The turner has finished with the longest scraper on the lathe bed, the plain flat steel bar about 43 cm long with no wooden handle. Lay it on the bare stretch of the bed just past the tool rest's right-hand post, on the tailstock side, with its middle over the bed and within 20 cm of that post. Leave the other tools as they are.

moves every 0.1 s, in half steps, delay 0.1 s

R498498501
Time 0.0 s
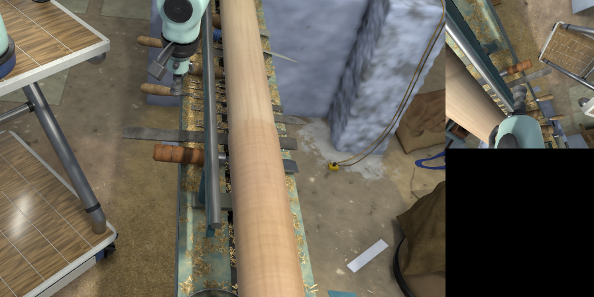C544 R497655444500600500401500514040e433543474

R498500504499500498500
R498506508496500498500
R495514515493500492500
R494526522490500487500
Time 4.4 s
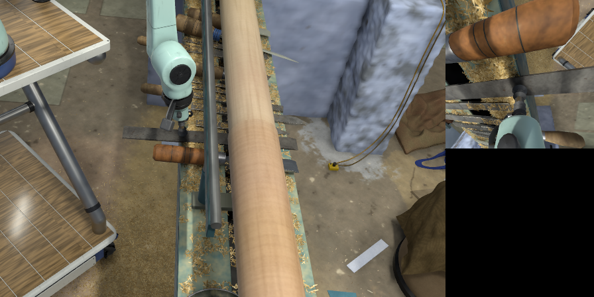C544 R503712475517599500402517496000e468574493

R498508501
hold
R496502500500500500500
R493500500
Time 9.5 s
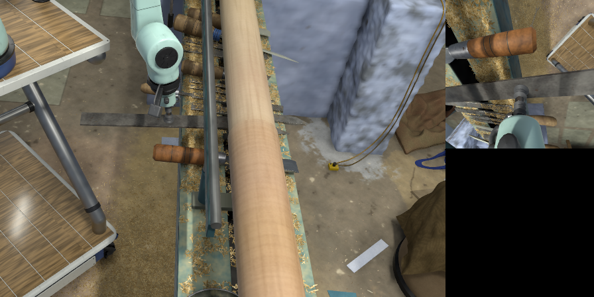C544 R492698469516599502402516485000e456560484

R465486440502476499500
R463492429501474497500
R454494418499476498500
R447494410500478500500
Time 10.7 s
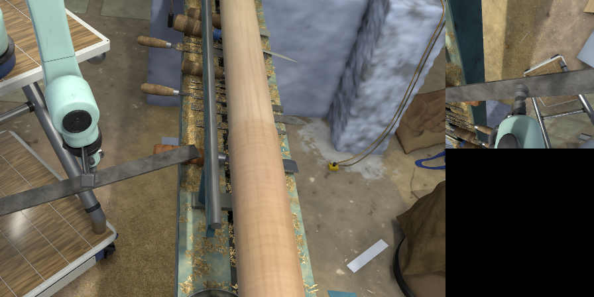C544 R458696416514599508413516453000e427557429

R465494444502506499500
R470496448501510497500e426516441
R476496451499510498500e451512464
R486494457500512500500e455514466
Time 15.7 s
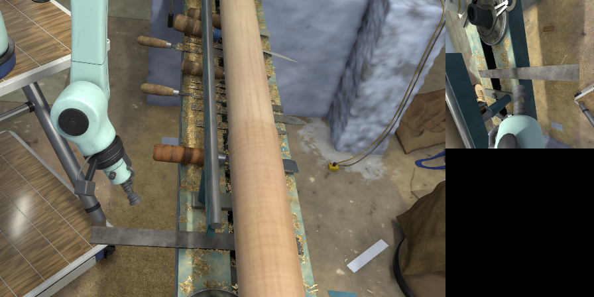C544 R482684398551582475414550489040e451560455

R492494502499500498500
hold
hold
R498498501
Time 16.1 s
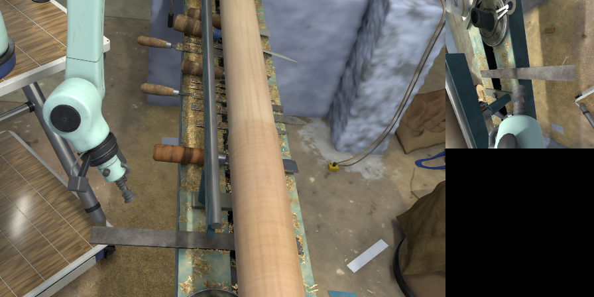C544 R481684398552582475415551489040e451560455

hold
hold
hold
hold
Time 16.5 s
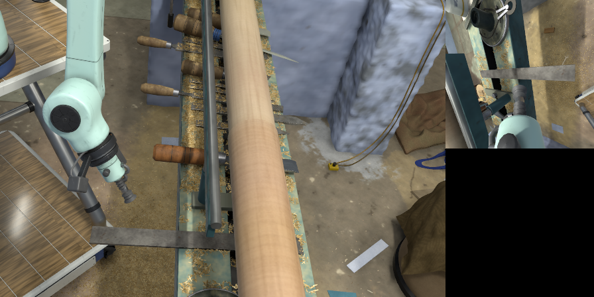C544 R481684398552582475414551489040e451560455

hold
hold
hold
hold
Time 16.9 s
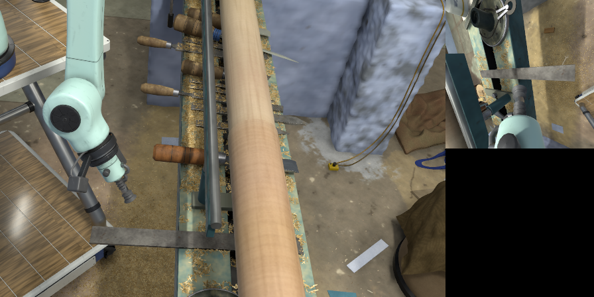C544 R481684398552582475414551489040e451560455

done
